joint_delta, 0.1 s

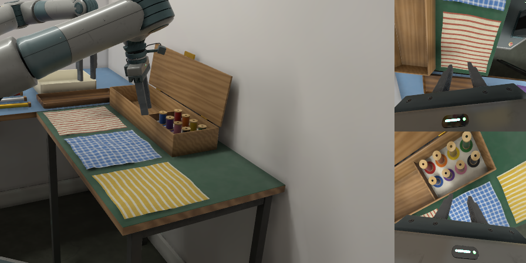R joints 115 13 -115 101 -80 69 -60, 612 -12 886, 20 -4 -98, -59 -80 -9, 46. L joints 95 58 -81 118 99 -100 -14, 517 314 917, 0 -1 -100, -97 -26 0, 46. Torso joints 569. Base. Camera -29 -1289 1382, 52 77 -37, 84 -53 8

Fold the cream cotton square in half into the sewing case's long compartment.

R498465508496529505621500 L492512498513490503471500 B500500500
